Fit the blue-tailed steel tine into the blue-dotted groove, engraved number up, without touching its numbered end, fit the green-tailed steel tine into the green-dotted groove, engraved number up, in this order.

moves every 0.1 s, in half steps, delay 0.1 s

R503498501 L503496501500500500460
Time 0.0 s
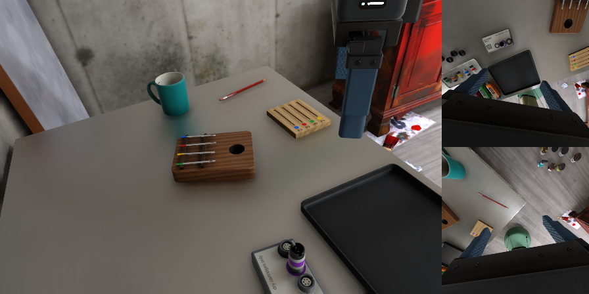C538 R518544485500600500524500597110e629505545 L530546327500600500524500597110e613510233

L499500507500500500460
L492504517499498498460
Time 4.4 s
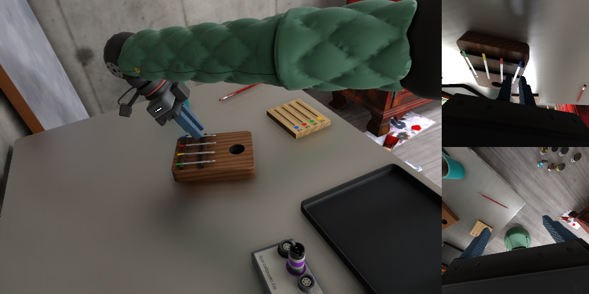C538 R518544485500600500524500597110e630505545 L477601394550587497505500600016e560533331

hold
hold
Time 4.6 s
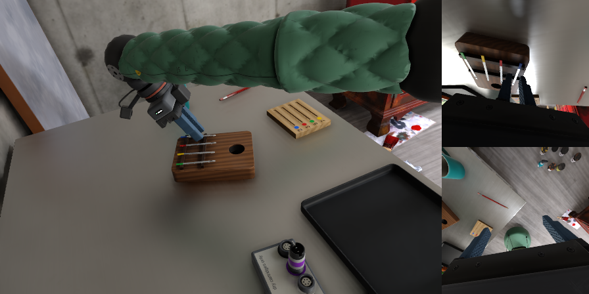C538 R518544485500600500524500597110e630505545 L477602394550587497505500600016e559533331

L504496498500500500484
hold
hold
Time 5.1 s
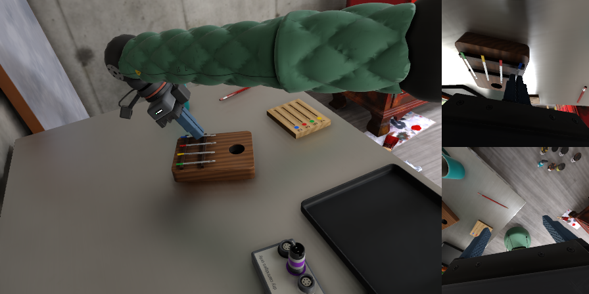C538 R518544485500600500524500597110e630505545 L477602394550587497505500600003e559533331

hold
L504486498500504500500
L506472499501510502500
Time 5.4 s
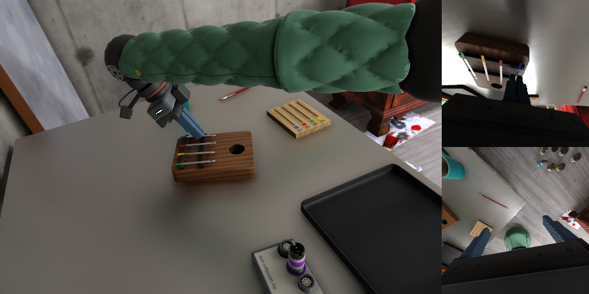C538 R518544485500600500524500597110e630505545 L477602394550587497506500600003e559533331

L516458501502520504500
L529456506502526504500
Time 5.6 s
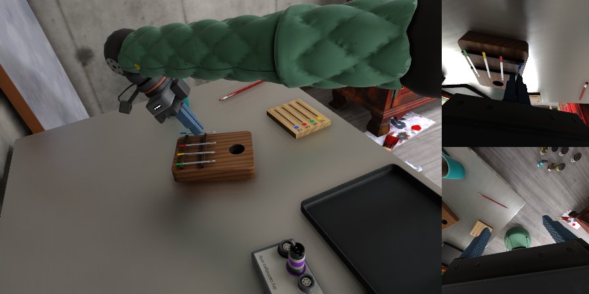C538 R518544485500600500524500597110e630505545 L478598394549587495510500599003e560532331

L551468514502532504500
L567486522502534504500e502484495
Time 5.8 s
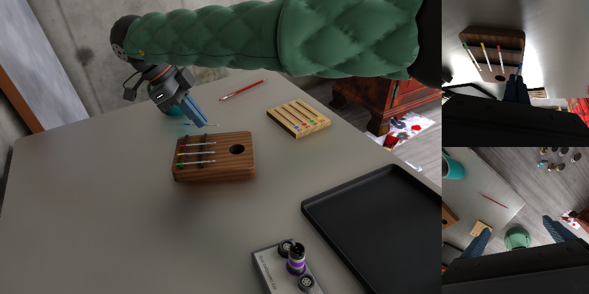C538 R518544485500600500524500597110e630505545 L481594395547588491521499598003e560528328

L575498525503536503500e503484492
L576496526503536503500
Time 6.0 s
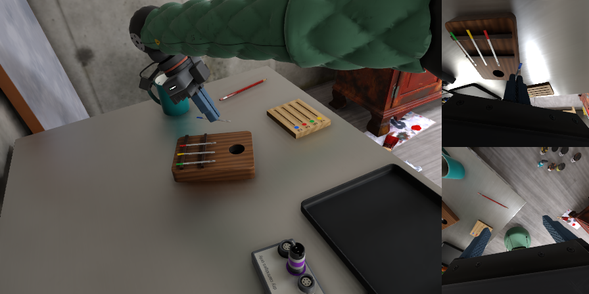C538 R518544485500600500524500597110e630505545 L489594398544589485534499594003e561525324

L579498527503536503500
L579496527502536504500
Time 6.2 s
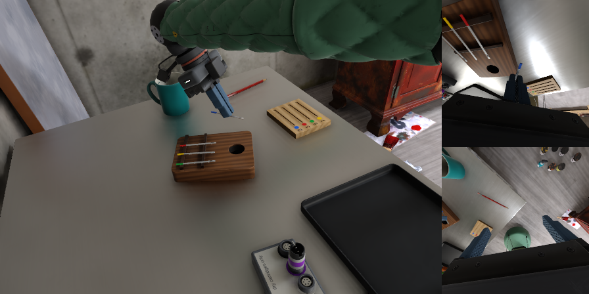C538 R518544485500600500524500597110e630505545 L497594401541589481546498589003e561522321

L576498526503536503500
L577498528503538503500e502494504
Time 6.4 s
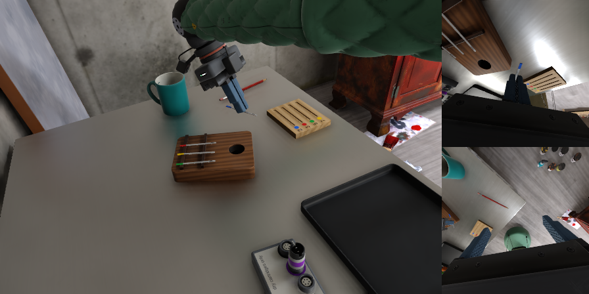C538 R518544485500600500524500597110e629505545 L504594404536590476557499582003e562520318

L579498527504538505500e501490506
L577496528504536505500e500492509
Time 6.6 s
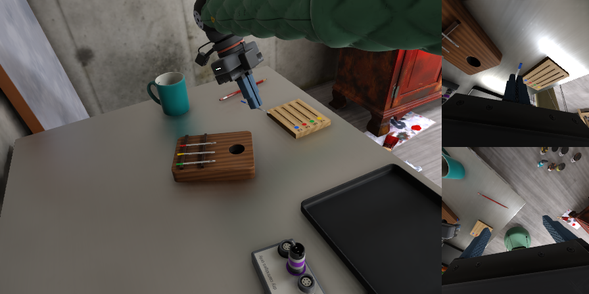C538 R518544485500600500524500597110e629505545 L512594407531591473568499573003e563518316

L572502526503534503500
L562510524502534504500
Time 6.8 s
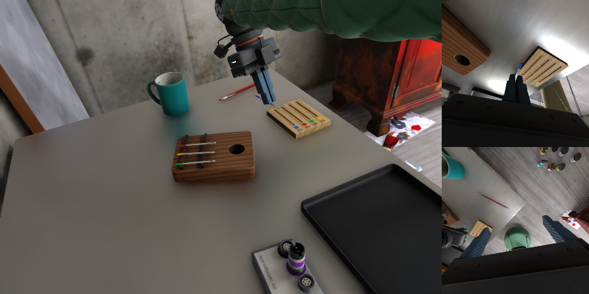C538 R518544485500600500524500597110e629505545 L520594410526592470577499564003e563516315

L543524516502530504500
L523532507503522501500
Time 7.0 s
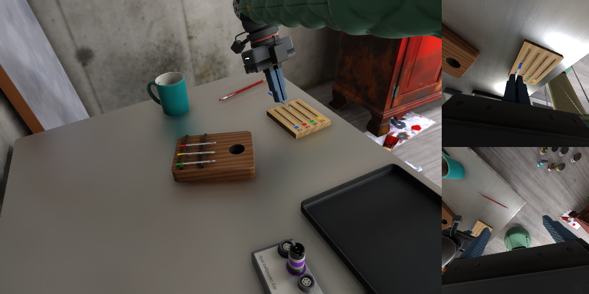C538 R518544485500600500524500597110e629505545 L526596412521592468584500554003e563515316

L509532500503516501500
L504524498501510502500
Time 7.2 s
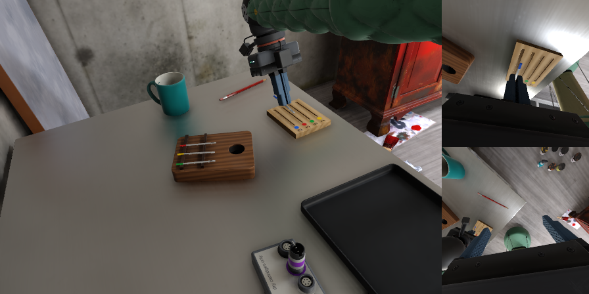C538 R518544485500600500524500597110e629505545 L528600413518593467588500548003e563517316

L503512497501506502500e495512518
L504504498
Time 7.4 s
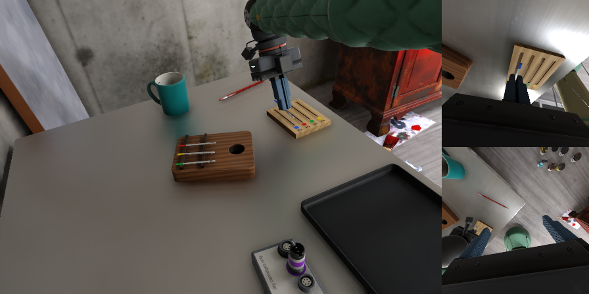C538 R518544485500600500524500597110e629505545 L528602413517593467589500545003e563518316

L502498499
hold
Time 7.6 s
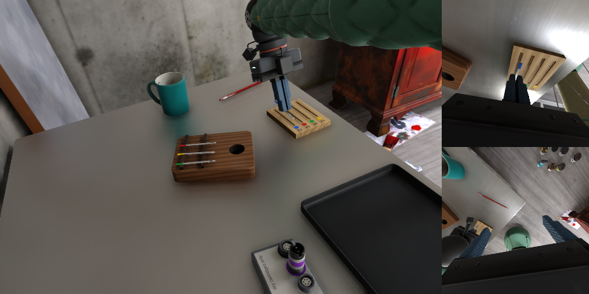C538 R518544485500600500524500597110e629505545 L528603413516593467590500544003e563518316

hold
hold
hold
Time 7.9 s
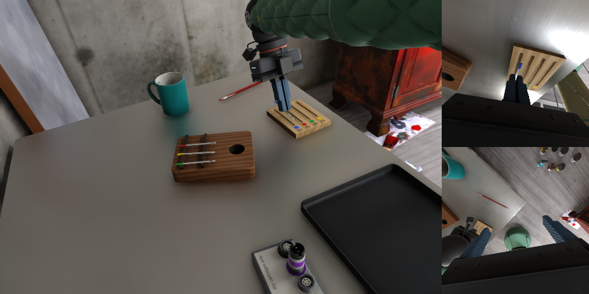C538 R518544485500600500524500597110e629505545 L528603413516593467590500544003e563518316

hold
L503496497
L503494497
hold
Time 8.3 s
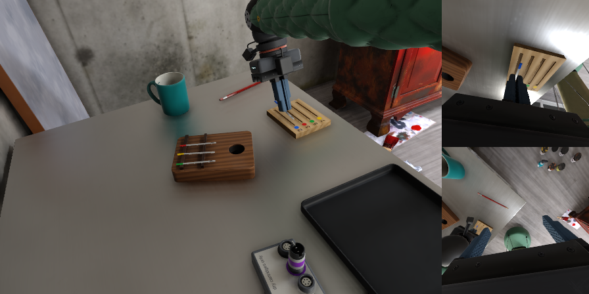C538 R518544485500600500524500597110e629505545 L528603413516593467590500544003e563518316

hold
hold
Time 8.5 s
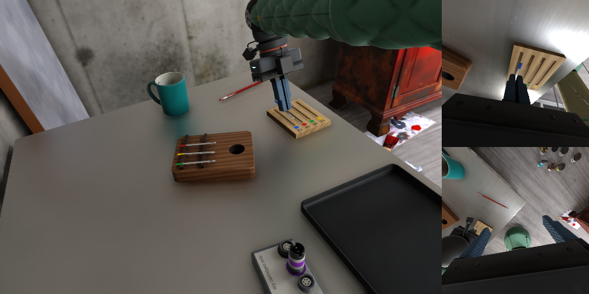C538 R518544485500600500524500597110e629505545 L528602413516593467590500544003e563518316

L504498498
hold
hold
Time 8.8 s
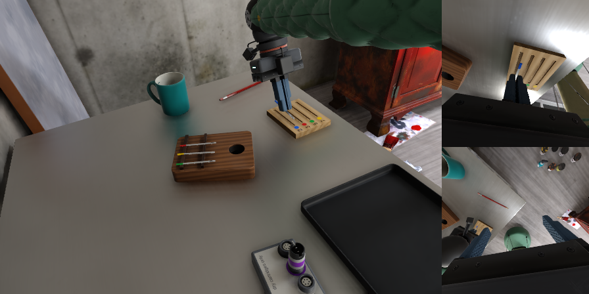C538 R518544485500600500524500597110e629505545 L528602413516593467590500544003e563518316

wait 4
L501506497500502500500
L499516498
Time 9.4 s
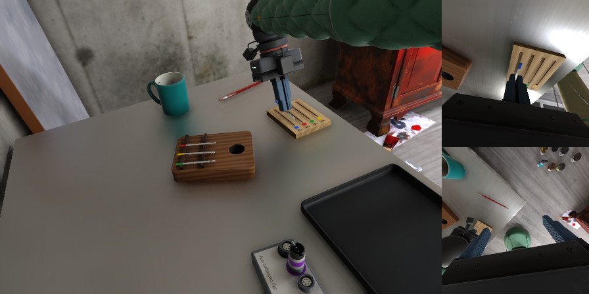C538 R518544485500600500524500597110e629505545 L528602413516593467590500544003e563518316

L499518498500502500500
L501512497
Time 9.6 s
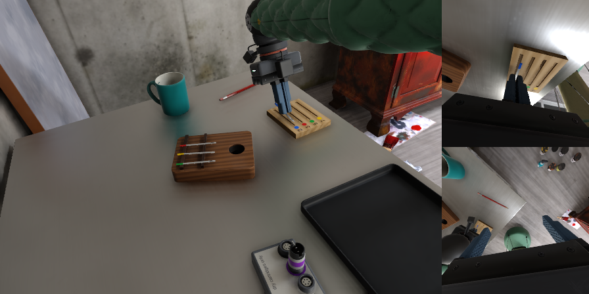C538 R518544485500600500524500597110e629505545 L528605413516593467590500543003e563519316

L502508499
L504506498
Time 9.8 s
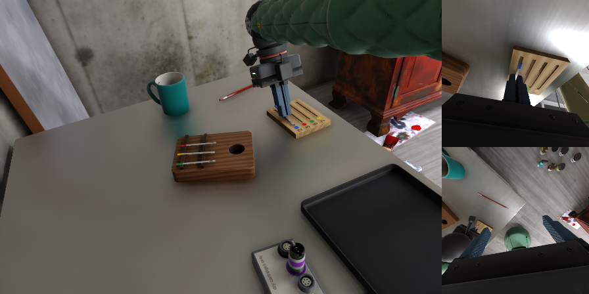C538 R518544485500600500524500597110e629505545 L528606412516593466590500543003e562520316

hold
hold
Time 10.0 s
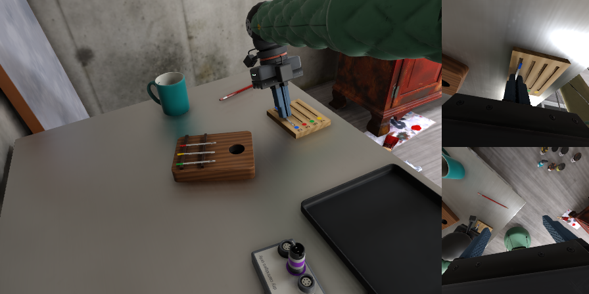C538 R518544485500600500524500597110e629505545 L528607413516593467590500543003e562520316

L501498497
hold
L502498499500500500517
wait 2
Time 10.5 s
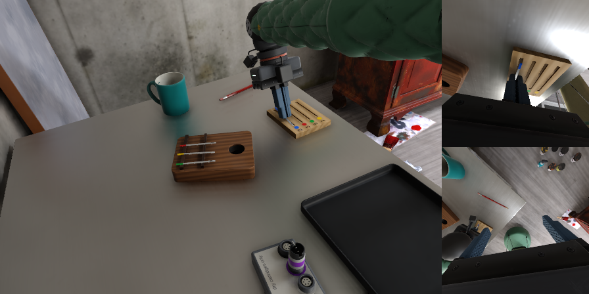C538 R518544485500600500524500597110e629505545 L528607412516593466590500543003e562520316

hold
hold
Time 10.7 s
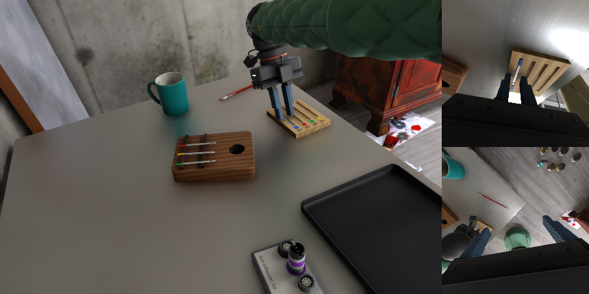C538 R518544485500600500524500597110e629505545 L528607413516593466590500543020e562520316

hold
L501482497500496500500
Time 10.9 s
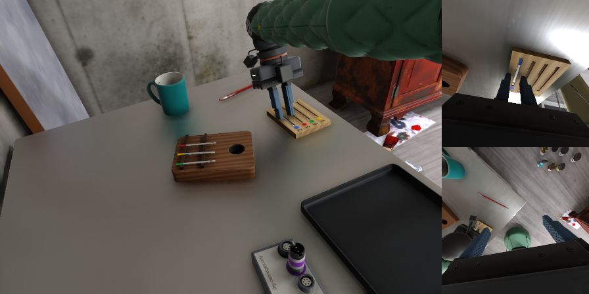C538 R518544485500600500524500597110e629505545 L528607413516593466590500543020e562520316

L501466497500490500500
L497444495499478498500e502484508
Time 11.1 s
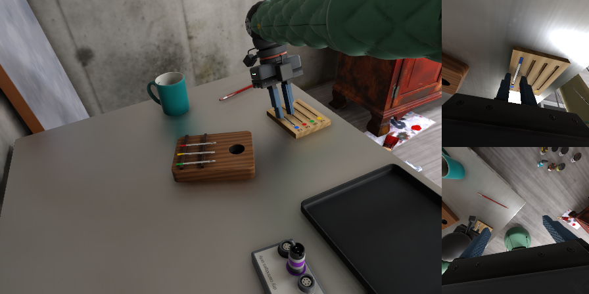C538 R518544485500600500524500597110e629505545 L528605412517593467589500545020e562520316

L492432488498470496512
L476434476497464495500
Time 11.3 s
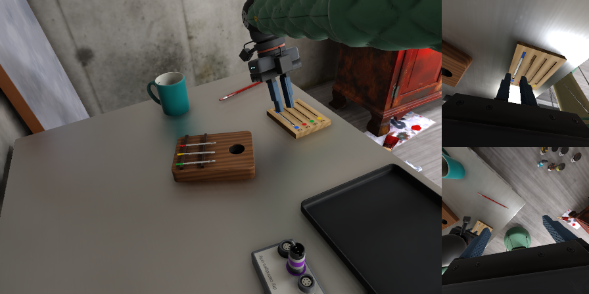C538 R518544485500600500524500597110e629505545 L527599412520593468585500553020e563518315

L463454462497464495500
L445474448497462495500
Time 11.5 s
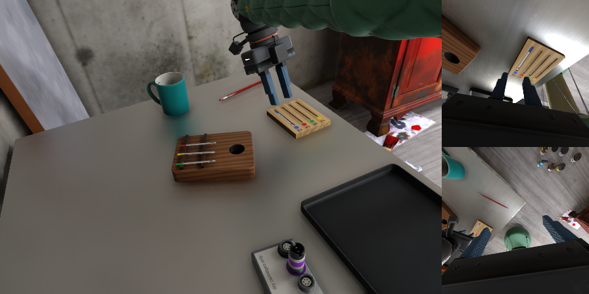C538 R518544485500600500524500597110e629505545 L524593409526592470577499563032e564515314

L435488440498462496500e497516495
L428496434497460497500
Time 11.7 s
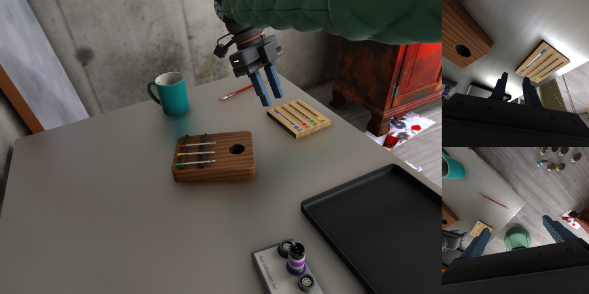C538 R518544485500600500524500597110e629505545 L518591404532591473568498573032e564516311

L428494436497462497500
L428496436496462495500
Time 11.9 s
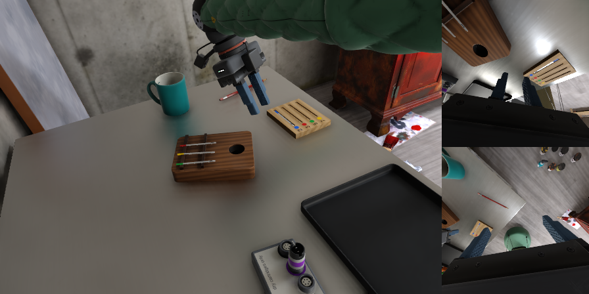C538 R518544485500600500524500597110e629505545 L510591397536590477557498582032e565516309

L429498438497462495500e491528518
L426498435498462496500
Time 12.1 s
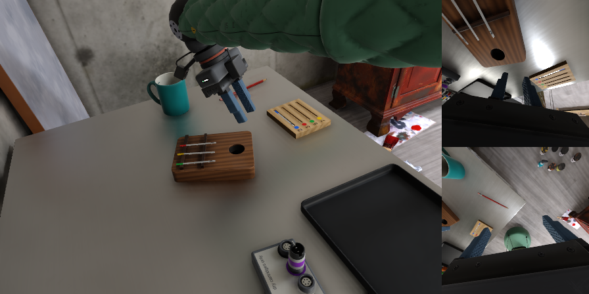C538 R518544485500600500524500597110e629505545 L502591391541589481545498589032e564518307

L426496435497462497500
L428498436497462497500
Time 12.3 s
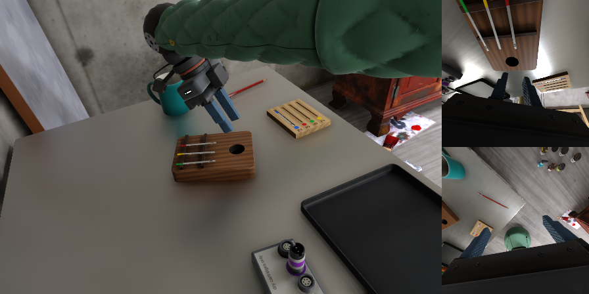C538 R518544485500600500524500597110e629505545 L494591384545588487532498595032e564520307

L430498440497462497500
L446506455497468497500e485536549
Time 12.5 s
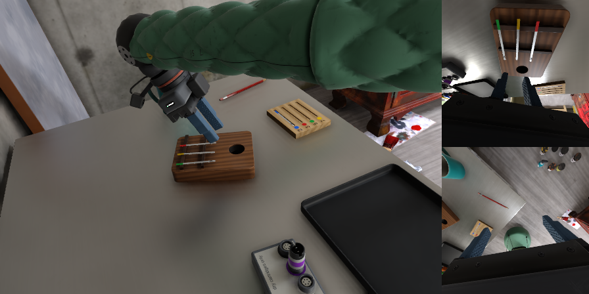C538 R518544485500600500524500597110e629505545 L486591377548588492518498598032e564522307

L462512467497474497500
L482518484497482499500
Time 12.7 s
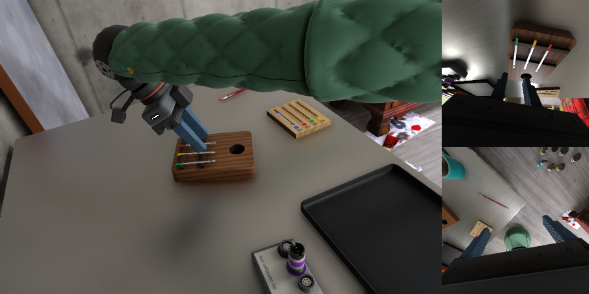C538 R518544485500600500524500597110e629505545 L481592373550587497507499600032e563525309

L496518495500488500500
L500512500
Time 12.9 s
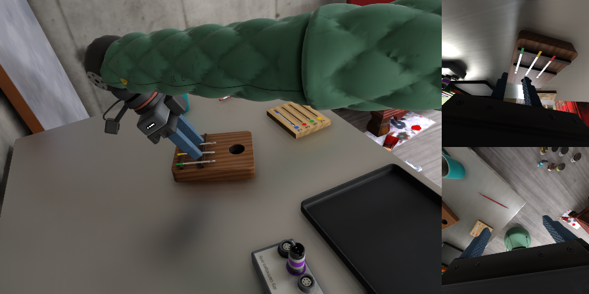C538 R518544485500600500524500597110e629505545 L479595371550586500501500600032e563527310

L502506499498496501500
L504502500498498501500
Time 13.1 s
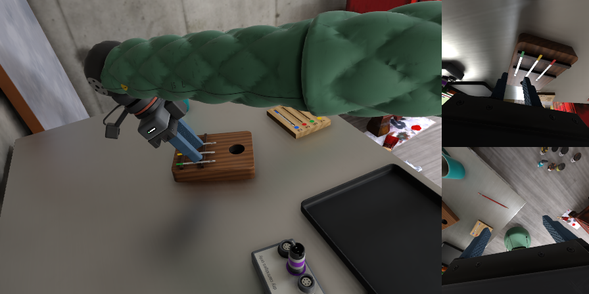C538 R518544485500600500524500597110e629505545 L479596371550586501499500600032e563528309

L505498502
L503496501
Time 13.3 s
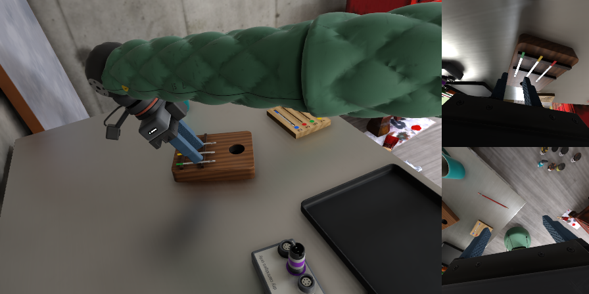C538 R518544485500600500524500597110e629505545 L479596371550586501498500600032e563528309

hold
hold
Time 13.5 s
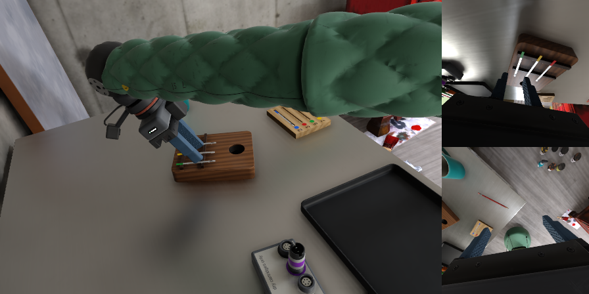C538 R518544485500600500524500597110e629505545 L479596371550587500499500600032e563528310

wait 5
L504496500
L505496502
hold
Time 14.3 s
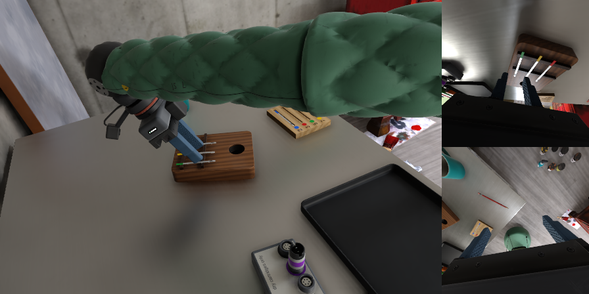C538 R518544485500600500524500597110e629505545 L479596371550586500499500600032e563528310

hold
hold
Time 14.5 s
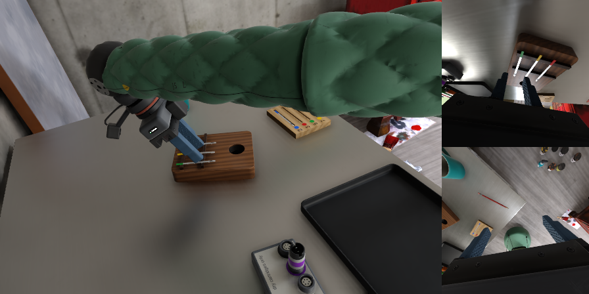C538 R518544485500600500524500597110e629505545 L479596372550587500499500600032e563528309

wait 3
L499504498500500500484
L495512498
L496516500
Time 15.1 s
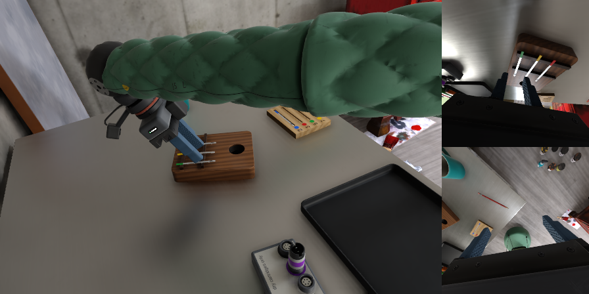C538 R518544485500600500524500597110e629505545 L479597372550587501499500600026e562528310

L498516501
L500514500
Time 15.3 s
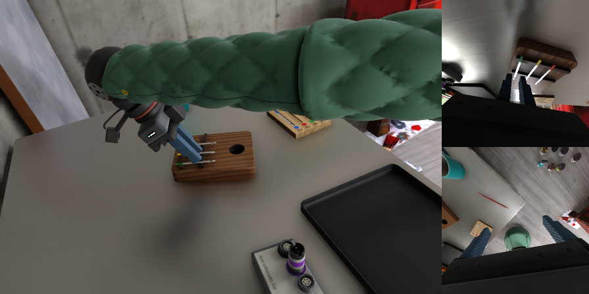C538 R518544485500600500524500597110e629505545 L478599372550586500499500600016e562530311

L502510499
L504504498
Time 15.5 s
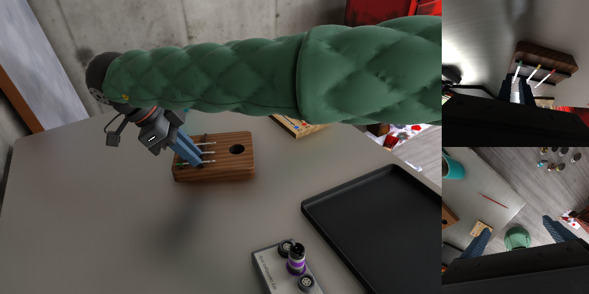C538 R518544485500600500524500597110e629505545 L477601372550586500499500600016e562531312

hold
hold
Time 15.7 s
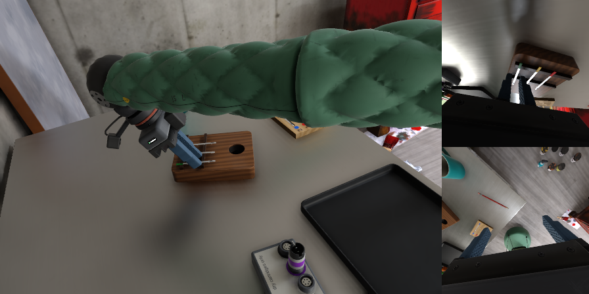C538 R518544485500600500524500597110e629505545 L477602371550586500499500600016e562532312

hold
L503498501500500500484
hold
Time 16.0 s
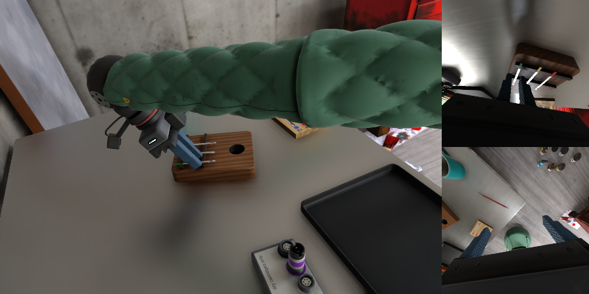C538 R518544485500600500524500597110e629505545 L477602371550586500499500600016e562532312

hold
hold
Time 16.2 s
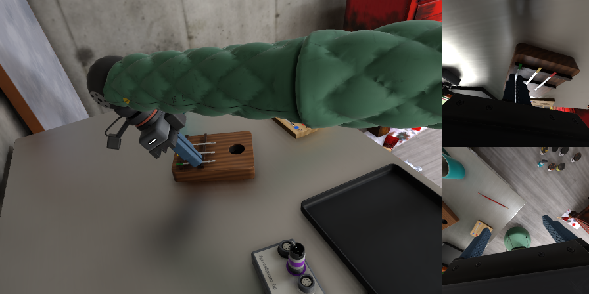C538 R518544485500600500524500597110e629505545 L477602372550586501499500600003e562532312

hold
hold
L504482500501506502500
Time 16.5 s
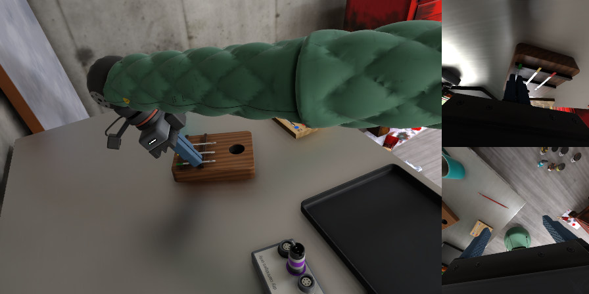C538 R518544485500600500524500597110e629505545 L477602372550586501499500600003e562532312

L507468501501512502500e494496536
L521456512502520504500e497484526
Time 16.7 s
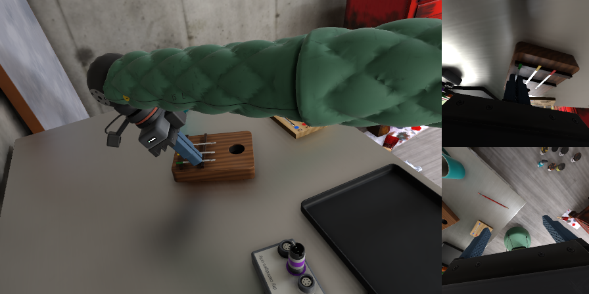C538 R518544485500600500524500597110e629505545 L478600372550587500501500600003e562531312

L539454526502528504500e499480518
L562470544503534505500e501484506
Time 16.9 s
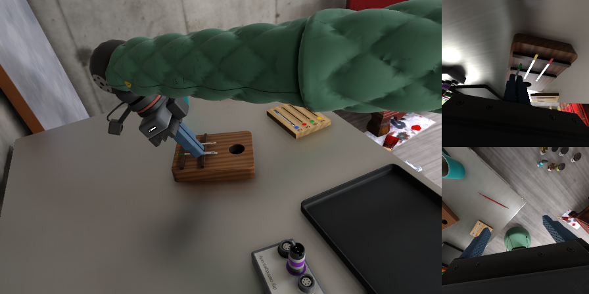C538 R518544485500600500524500597110e630505545 L480596373548587496509499600003e562527311

L582488559503538505500e500490504
L589498564503538503500e500492509
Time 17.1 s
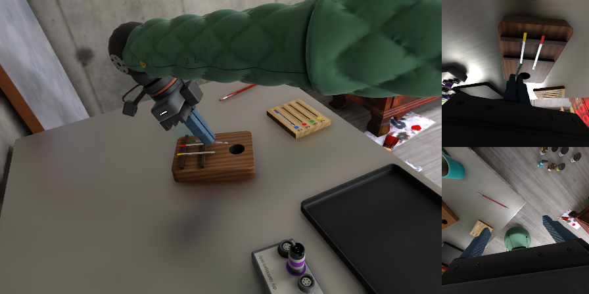C538 R518544485500600500524500597110e630505545 L487594378546589491522499597003e563524308

L590496566503538503500e498494514
L590498566503538503500e498494519
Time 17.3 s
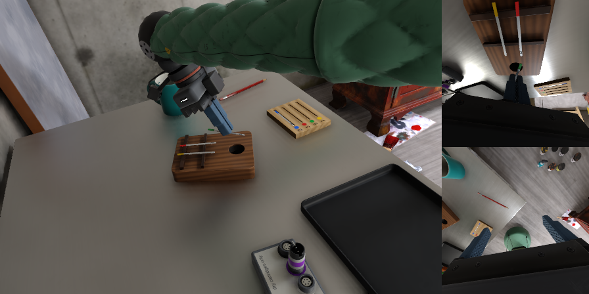C538 R518544485500600500524500597110e629505545 L496593385543589485536498593003e564521307

L590498566503538503500e496498524
L591496568504538505500e494496529
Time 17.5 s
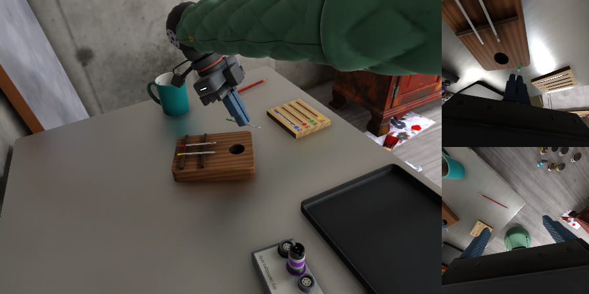C538 R518544485500600500524500597110e629505545 L505594392539590480549498587003e565519306

L588498565503536505500e494496534
L588496565502536504500e494496538
